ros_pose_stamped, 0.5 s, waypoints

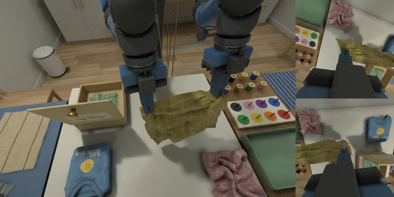R 630 -112 298, 25 4 -97, 14 -99 0, 2. L 603 91 298, 26 3 -97, 14 -99 0, 2. Base. Camera 824 -124 609, -58 4 -81, 12 99 -4
right_pose: {position: {x: 0.6299, y: -0.1118, z: 0.2985}, orientation: {x: -0.989, y: -0.068, z: -0.128, w: 0.010}}
right_gripper: {position: 0.0017}
left_pose: {position: {x: 0.6029, y: 0.0909, z: 0.2980}, orientation: {x: -0.989, y: -0.071, z: -0.130, w: 0.008}}
left_gripper: {position: 0.0018}
base: {forward: 0.0000, left: 0.0000, turn_left: 0.000}

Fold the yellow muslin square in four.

right_pose: {position: {x: 0.6362, y: -0.0530, z: 0.2974}, orientation: {x: -0.983, y: -0.115, z: -0.142, w: 0.018}}
right_gripper: {position: 0.0052}
left_pose: {position: {x: 0.5913, y: 0.1444, z: 0.2975}, orientation: {x: -0.983, y: -0.117, z: -0.141, w: 0.020}}
left_gripper: {position: 0.0004}
base: {forward: 0.0000, left: 0.0001, turn_left: 0.000}
